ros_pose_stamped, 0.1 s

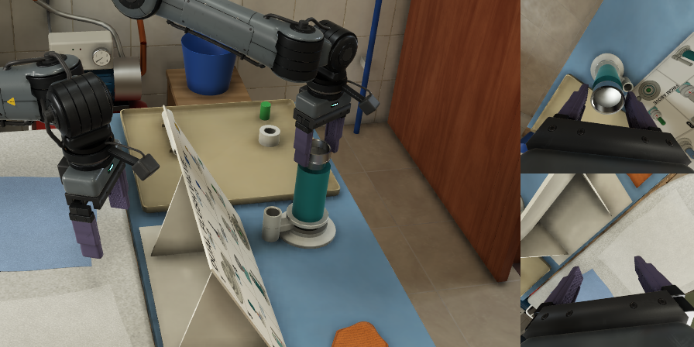R 463 -61 241, 6 13 -99, 37 -92 -10, 94. L 545 388 181, 1 0 -100, -20 -98 0, 66. Base. Camera 1155 -758 1030, -44 69 -58, 81 58 8
right_pose: {position: {x: 0.4634, y: -0.0614, z: 0.2406}, orientation: {x: -0.980, y: -0.185, z: -0.042, w: 0.060}}
right_gripper: {position: 0.0940}
left_pose: {position: {x: 0.5454, y: 0.3877, z: 0.1807}, orientation: {x: 0.995, y: -0.098, z: 0.003, w: 0.001}}
left_gripper: {position: 0.0664}
base: {forward: 0.0000, left: 0.0000, turn_left: 0.000}

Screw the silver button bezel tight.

right_pose: {position: {x: 0.4630, y: -0.0618, z: 0.2403}, orientation: {x: -0.980, y: -0.185, z: -0.042, w: 0.060}}
left_pose: {position: {x: 0.5454, y: 0.3872, z: 0.1810}, orientation: {x: 0.991, y: 0.136, z: 0.003, w: -0.002}}
base: {forward: 0.0001, left: 0.0000, turn_left: 0.000}
